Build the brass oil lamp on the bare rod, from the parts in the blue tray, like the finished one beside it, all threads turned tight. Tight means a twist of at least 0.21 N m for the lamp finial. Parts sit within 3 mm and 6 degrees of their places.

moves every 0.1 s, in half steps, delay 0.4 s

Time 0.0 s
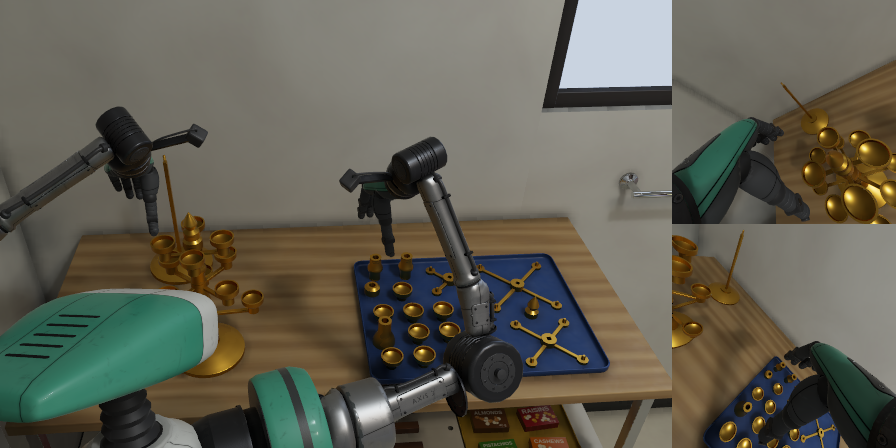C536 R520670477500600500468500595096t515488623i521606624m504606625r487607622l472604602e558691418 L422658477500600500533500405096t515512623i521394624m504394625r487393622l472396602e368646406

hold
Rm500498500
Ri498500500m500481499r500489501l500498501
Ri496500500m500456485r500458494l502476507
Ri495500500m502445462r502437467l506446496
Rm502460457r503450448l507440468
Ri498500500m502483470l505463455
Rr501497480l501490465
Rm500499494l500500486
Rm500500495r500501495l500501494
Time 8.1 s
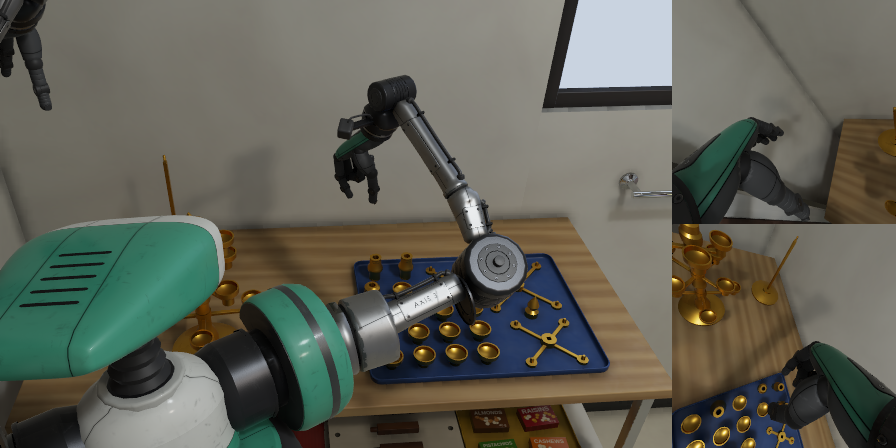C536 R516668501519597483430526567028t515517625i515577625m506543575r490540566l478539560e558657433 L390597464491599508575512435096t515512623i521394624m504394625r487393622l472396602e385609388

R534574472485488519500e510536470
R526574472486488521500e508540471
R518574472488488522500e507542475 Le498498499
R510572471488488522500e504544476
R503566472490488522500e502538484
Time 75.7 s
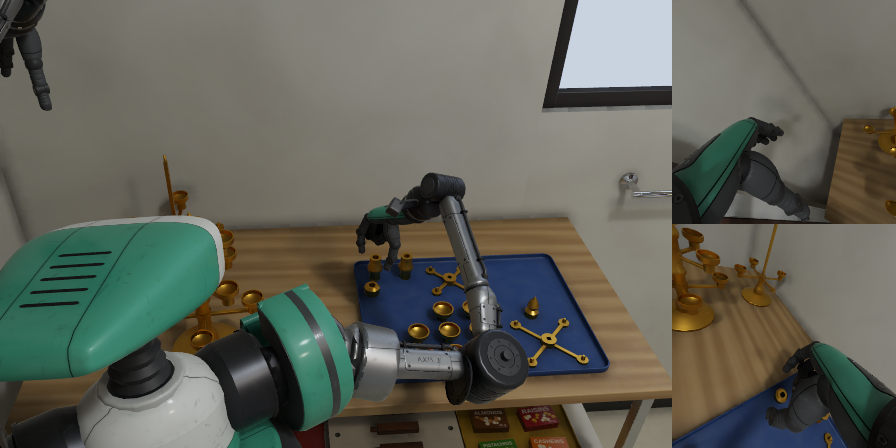C536 R525706502483598486434499575037t515511624i515582625m507544574r490541566l478539560e560692418 L390597464491599508575512435096t515512623i521394624m504394625r487393622l472396602e385610388

R592550489500494500500e499502504
R569546491499494498500e497504503
R543538495e497504503
R519522497
hold
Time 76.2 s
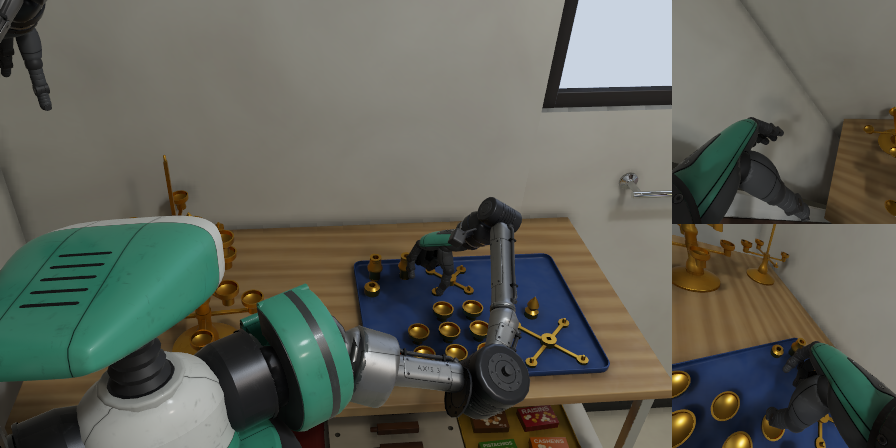C536 R551720499483598486430498571037t515511624i515582625m507544574r490541566l478539560e559695413 L390597464491599508575512435096t515512623i521394624m504394625r487393622l472396602e385610388

R498500499
hold
hold
hold
R500516500
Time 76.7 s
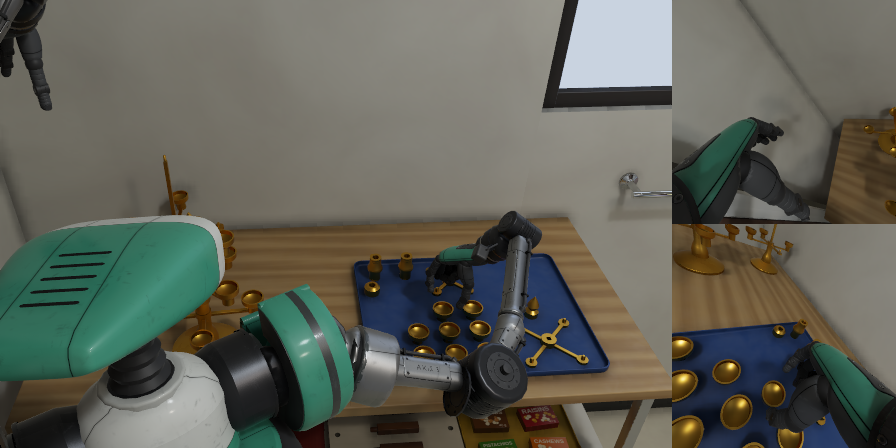C536 R559727497485598485428499569037t515511624i515582625m507544574r490541566l478539560e559696414 L390597464491599508575512435096t515512623i521394624m504394625r487393622l472396602e385609388

R500534500t500503500i500497500
R500542500499500502500t500509500i500491500
R500536500t500512500i500488500
R500522500t500501500i500499500
Rt501506499i501494499m500500499r500500499l501500499
Rt501513497i502486497m500500497r500500497l501500497
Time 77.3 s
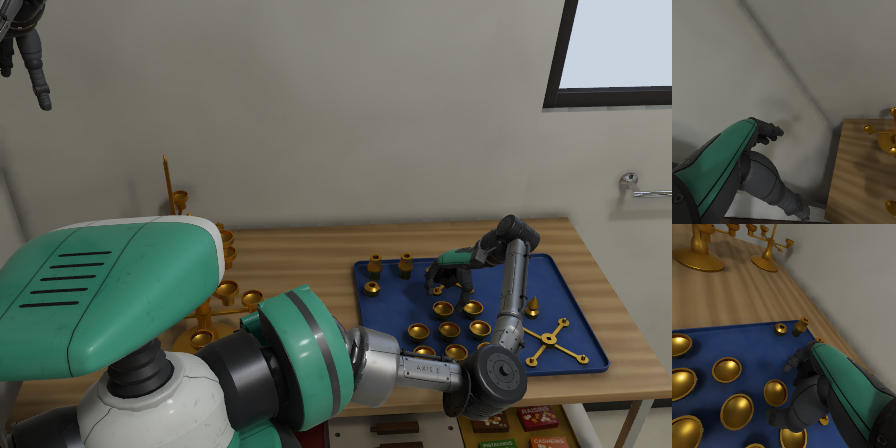C536 R559731498485598485428500569036t515512624i515582625m507544574r490541566l478539560e559696414 L390597464491599508575512435096t515512623i521394624m504394625r487393622l472396602e385609388

Rt501520496i502480496
Ri502482496m500500497r500500497l501500497
Rt501520496i502481496m500500497r500500497l500500498
Rm500500497l500500498
Rm500500497r500500497l500500498
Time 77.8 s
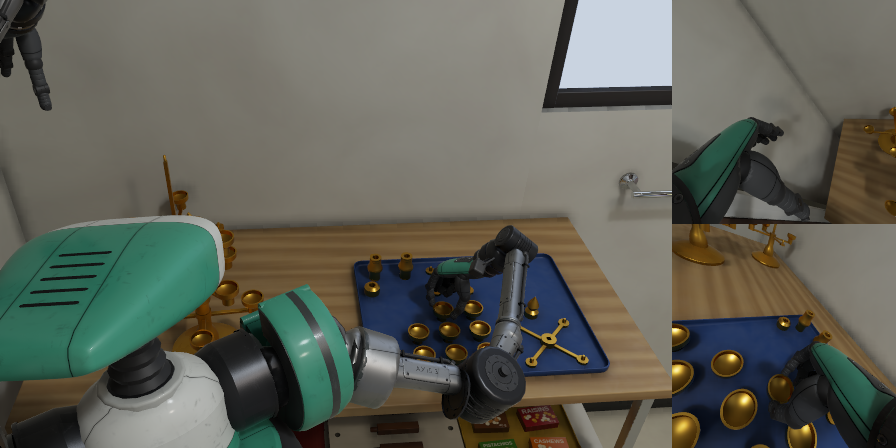C536 R559736498484598485428499569024t515520624i515573625m507544573r490541565l479539559e558697413 L390597464491599508575512435096t515512623i521394624m504394625r487393622l472396602e385609388

Ri502481495m500500497l500501498
Rm500500497r500501497l500501498
R498496499
R491480502500502500500m500501497r500501498l500501498
R480464507
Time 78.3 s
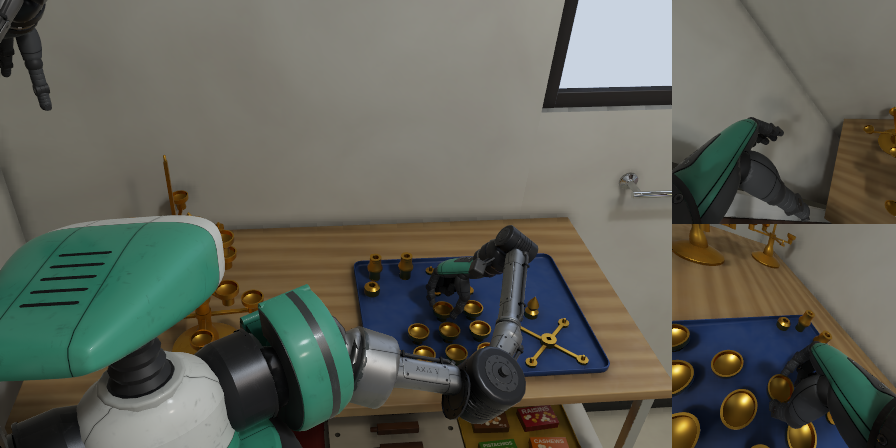C536 R559736498484598485428499569022t515521624i515572625m507544568r490540560l479539555e558697413 L390597464491599508575512435096t515512623i521394624m504394625r487393622l472396602e385609388

R449456520500504500500
R422458531500508500500r499501499l500501499e498502508
R404464537500510500500e496504514
R399470540502510501500
R397474539502508501500
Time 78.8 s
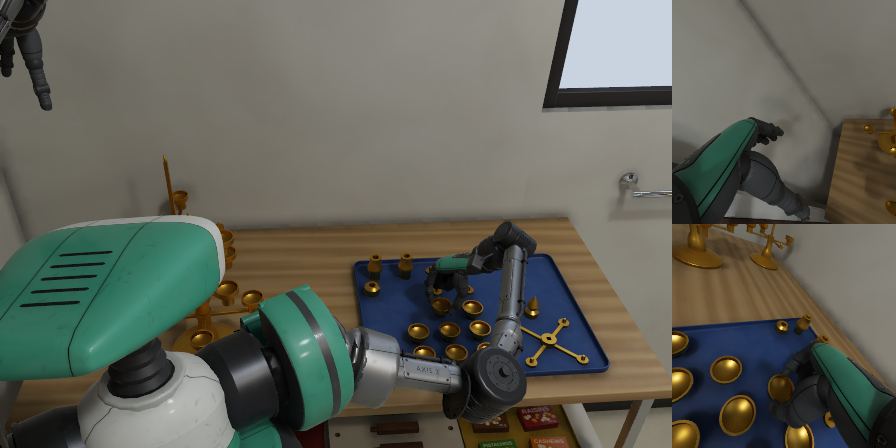C536 R557732498484598485429499570022t515521624i515572625m507545563r490541557l478541552e559697413 L390597464491599508575512435096t515512623i521394624m504394625r487393622l472396602e385609388

R397476539502508501500
R397476539500510500500e499484537
R399476540499510502500e497482543
R399474540501510502500e496476547
R399476540502510501500e495464552
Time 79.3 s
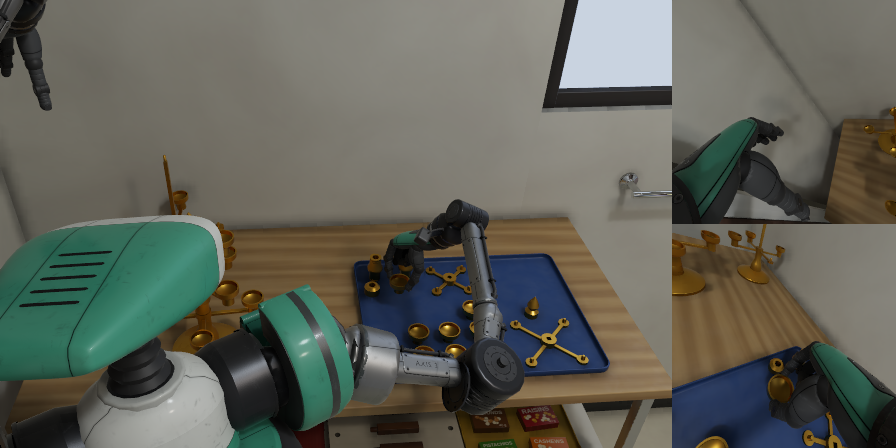C536 R537724507484598486434499575022t515521624i515572625m507545563r490542556l478542551e559695417 L390597464491599508575512435096t515512623i521394624m504394625r487393622l472396602e385609388

R397474539502510501500e491456558
R397474539502510501500e486452562
R399474540502510501500e481444565
R399476540502510501500e476432566
R399478540500510500500e468432568
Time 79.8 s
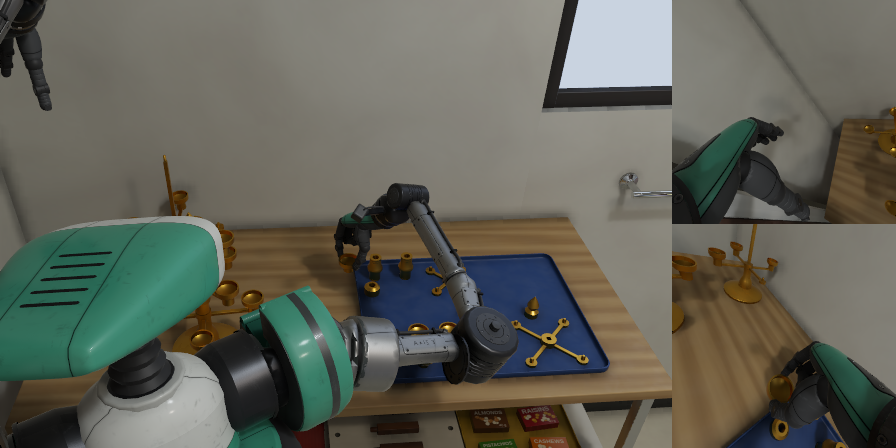C536 R508717518483598488441500580022t515521624i515572625m507545563r490542556l478542551e558689429 L390597464491599508575512435096t515512623i521394624m504394625r487393622l472396602e385610388

R398476542501510502500
R398474542502510501500
R398474542502510501500
R396474541502510501500
R399476540502510501500
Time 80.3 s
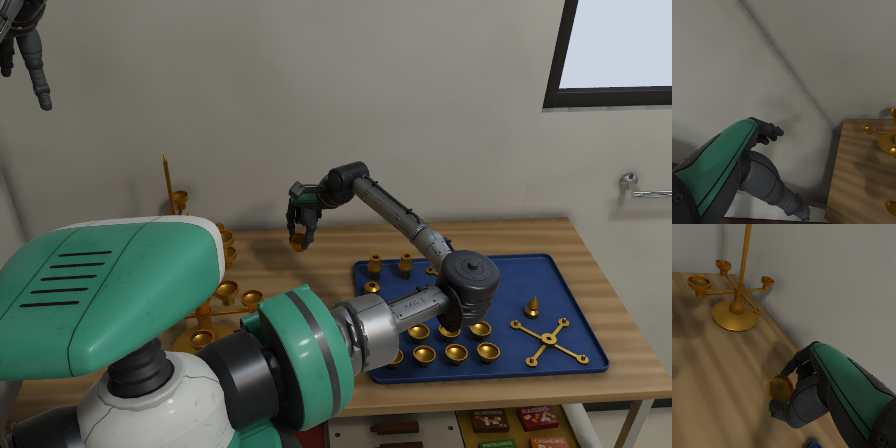C536 R481711529482598489448500585022t515521624i515572625m507545563r490542556l478542551e552673446 L390597464491599508575512435096t515512623i521394624m504394625r487393622l472396602e385610388

R401476540502510501500
R407480540502510501500
R426492530502508501500
R452504518
R479506511
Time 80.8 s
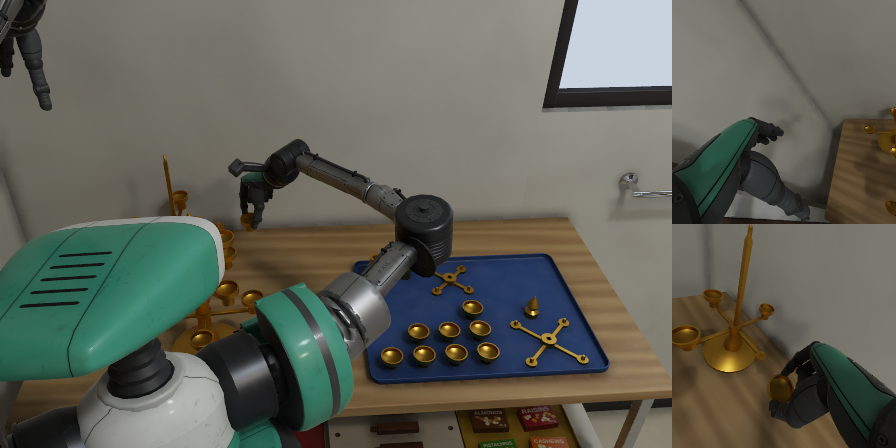C536 R455704540481598491455499589022t515521624i515572625m507545563r490542556l478542551e536658463 L390597464491599508575512435096t515512623i521394624m504394625r487393622l472396602e385610388

hold
R502498501500502500500
hold
hold
R500508500
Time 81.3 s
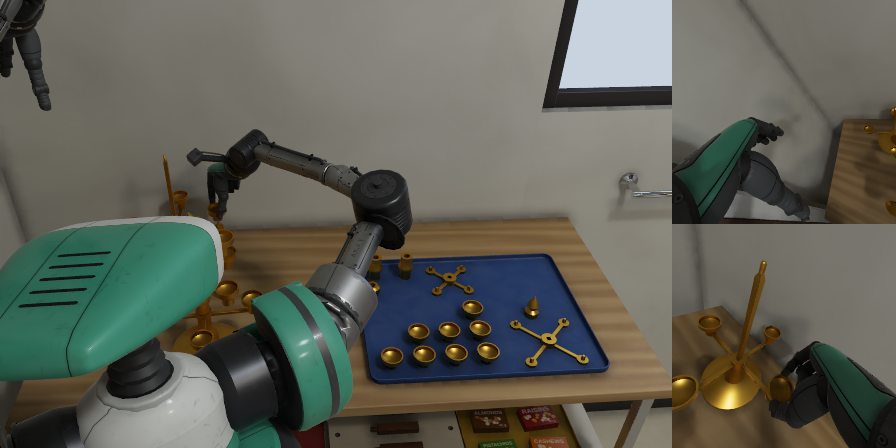C536 R438703546481598493460499592022t515521624i515572625m507545563r490542556l478542551e521653471 L389597464491599508575512435096t515512623i521394624m504394625r487393622l472396602e385610388

R500518500
R500524500499500502500
R500522500
R502520501
R502518501
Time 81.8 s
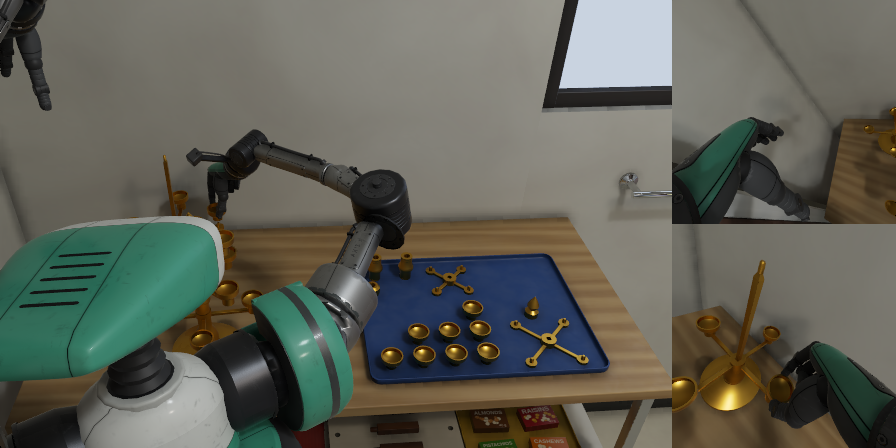C536 R438704546480598493461499592022t515521624i515572625m507545563r490542556l478542551e521654471 L390597464491599508575512435096t515512623i521394624m504394625r487393622l472396602e385610388

R502512501
hold
hold
Rt502514497i502485497r500501500
Rt500505499i500495499
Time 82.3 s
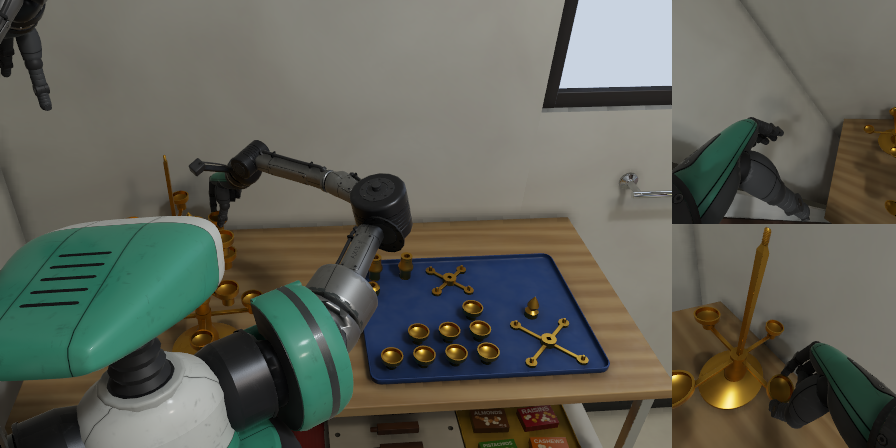C536 R438710547480598493461499592022t515521624i515572625m507545563r490542556l478542551e521656471 L390597464491599508575512435096t515512623i521394624m504394625r487393622l472396602e385610388

Rt500499500i500501500r500499500
Rt500499500i500501500r500499500
Rt500498500i500502500
Rt500498500i500502500
Rt500495500i500505500m500499502r500500501l500499501
Rt500493500i500507500m500499506r500498503
Rm500498507r500499506l501498505
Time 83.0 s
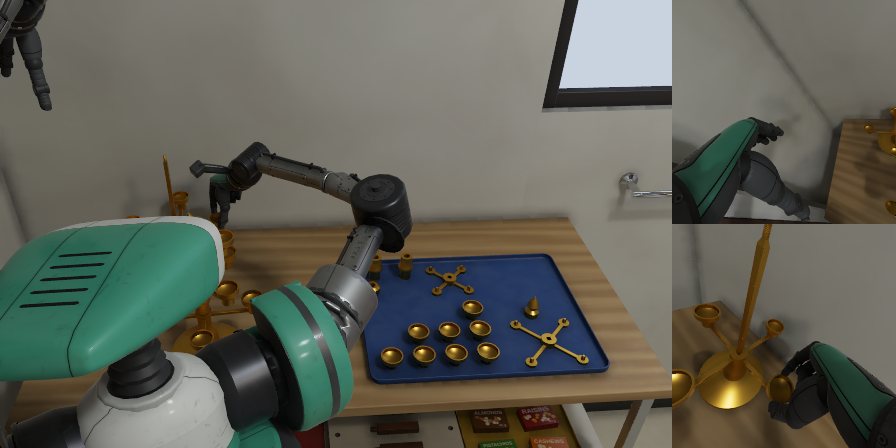C536 R439710547480598493461499592026t515519624i515574625m507545563r490542556l478542551e521656471 L390597464491599508575512435096t515512623i521394624m504394625r487393622l472396602e385610388

Rm500499507l501499504
Rm499500505r500500503l501499506
Rm499501504r500500502
Rr500500502l500499503
Rm500500501r500500502
Rr500500502l500500501
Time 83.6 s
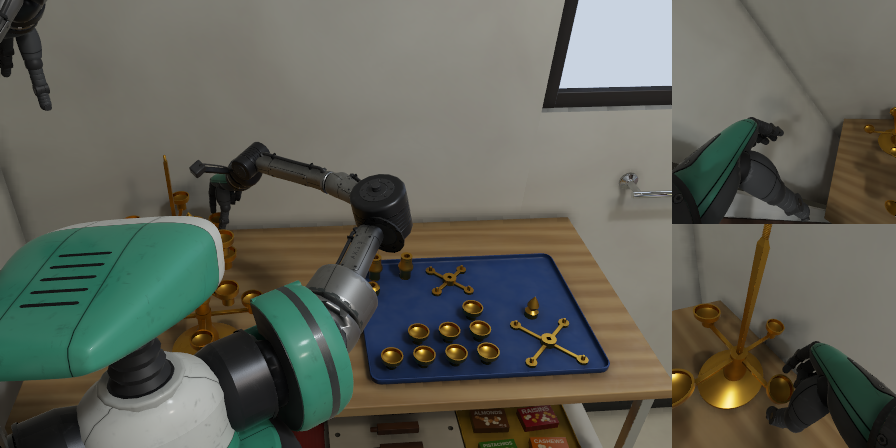C536 R439710547480598493461499592035t515512624i515582625m507543570r490541561l479540555e521656471 L390597464491599508575512435096t515512623i521394624m504394625r487393622l472396602e385610388

Rr500500502
hold
R504498501
R521494506
R543488511500498500500e522500487
R572488509499496502500e543506478
R597492503497494505500
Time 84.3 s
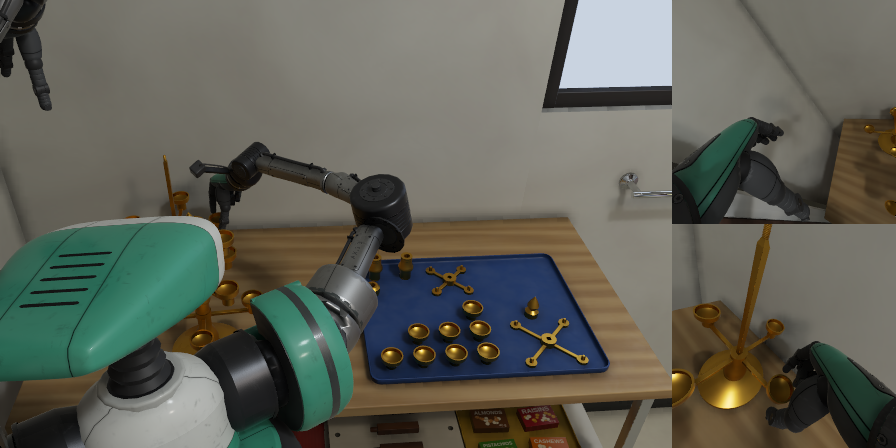C536 R439710547480598493461499592036t515511624i515582625m506543574r490540566l478539559e521656471 L390597464491599508575512435096t515512623i521394624m504394625r487393622l472396602e385610388

R610500490496492507500
R613506480496490509500
R612510476494490509500
R612510476494490509500t500503500i500497500
R610510475494490509500t500505500i500495500
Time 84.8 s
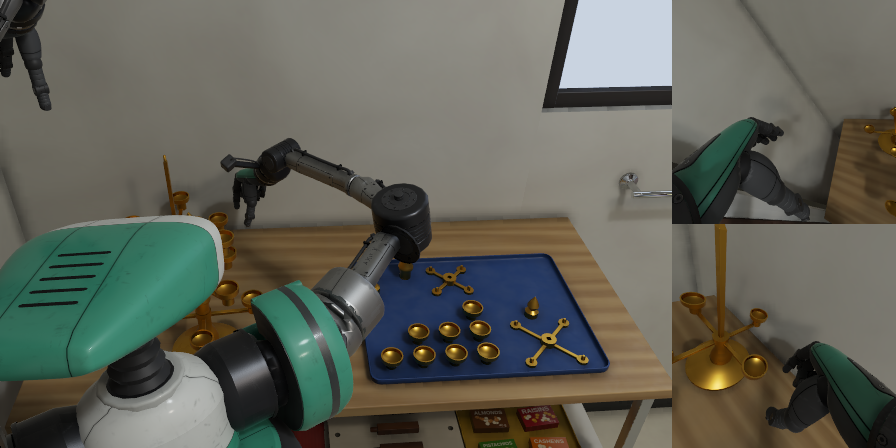C536 R455708548478597491458499591036t515511624i515582625m506543574r490540566l478539559e529658467 L390597464491599508575512435096t515512623i521394624m504394625r487393622l472396602e385609388

R612512476494488507500t500505500i500495500
R611512478494488507500t500501500i500498500
R611510478494490509500t500508499i501492499m500500499r500500499l501500499
R611510478494490509500t500501500i500498500m500500501r500499500l501500500
R610510475492488506500t500508499i500492499m500500499r500500499l500500499
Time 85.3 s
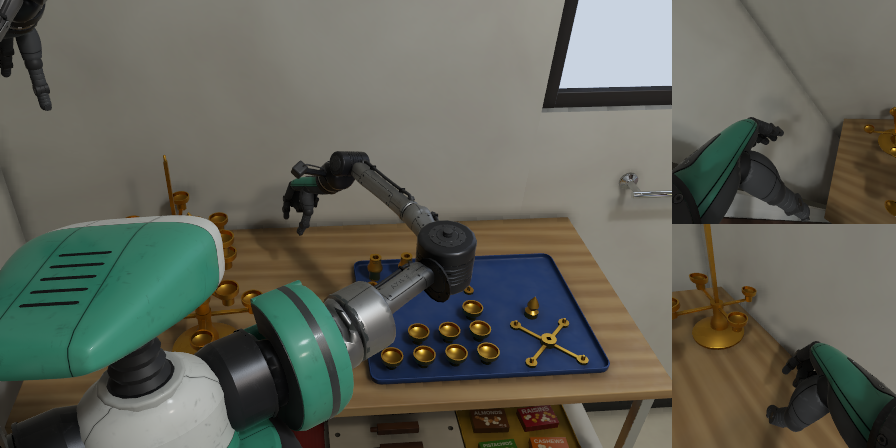C536 R484711541471594484450499587031t515514624i515578625m506543574r490540566l478539559e546667454 L390597464491599508575512435096t515512623i521394624m504394625r487393622l472396602e385610388

R607514477492488506500t500498500i500503500m500500501r500500501l500500501e505512487
R601514479494490507500e502510494
R577520483495494505500t500496501e500508500
R548520490497496503500
R522516493
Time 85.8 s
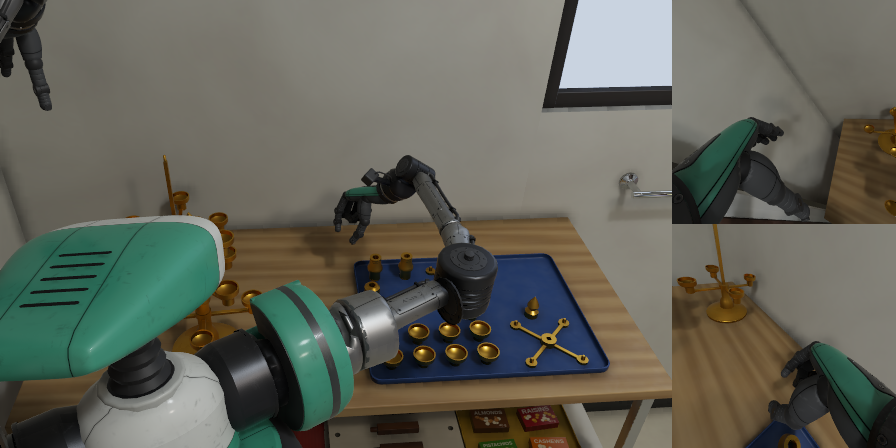C536 R512714535466591477442499581021t515521624i515571625m506543573r490540565l479539559e553672445 L390597464491599508575512435096t515512623i521394624m504394625r487393622l472396602e385610388

hold
R500500500
hold
R500502500
R498514499498498499500
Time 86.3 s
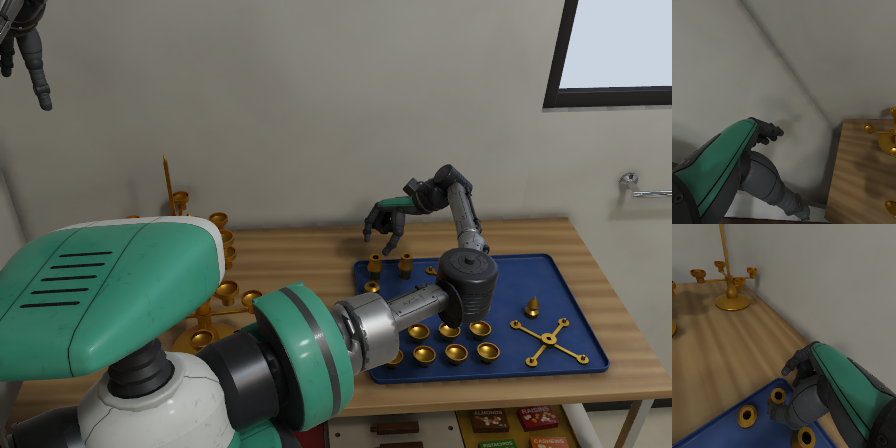C536 R527718531463589473438499579027t515517625i516576625m506543574r490540566l479539560e553674445 L390597464491599508575512435096t515512623i521394624m504394625r487393622l472396602e385610388

R498526501
R498534501
R499534502t500504500i500498501
R500532500t500510500i500493501
R500528500t500513500i500489500
R501518498t500512500i500487500
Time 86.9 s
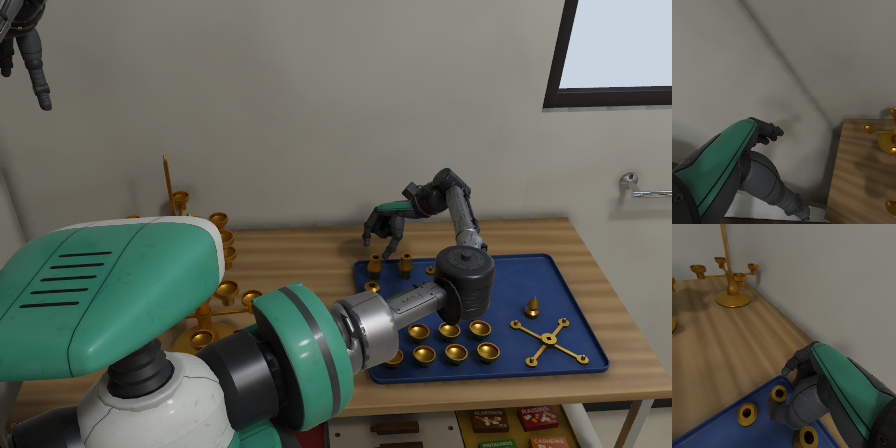C536 R526722531464589472437500578027t515517625i516576625m506543574r490540566l479539560e553673446 L390597464491599508575512435096t515512623i521394624m504394625r487393622l472396602e385610388

Rt500505499i500493499m500500499r500500499l500500499
Rt500510497i501489497m500500497r500500497l500500497
Rt501517493i502483493
Rt502518494i503482494m500500497r500500497l501500497
Rt502520494i503481494m500500497r500500497l501501497
